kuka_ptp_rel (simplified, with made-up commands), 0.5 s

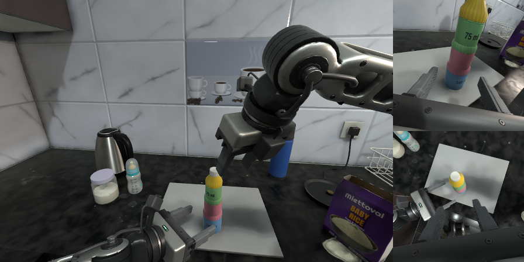R joints 128 61 -91 130 -79 92 66, 367 -207 262, 43 2 -90, 6 -100 0, 52. L joints 67 22 -94 105 5 -18 -116, 427 -154 75, 35 -90 -25, -93 -37 0, 75. Torso joints 347. Base. Camera 126 -33 440, 88 -34 -35, -36 -93 0

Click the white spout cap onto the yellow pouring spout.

R: PTP_REL {A1 0.61, A2 0.60, A3 0.84, A4 1.13, A5 1.11, A6 0.72, A7 0.70}
L: PTP_REL {A1 0.28, A2 0.93, A3 -0.04, A4 1.33, A5 0.07, A6 -0.38, A7 0.10}
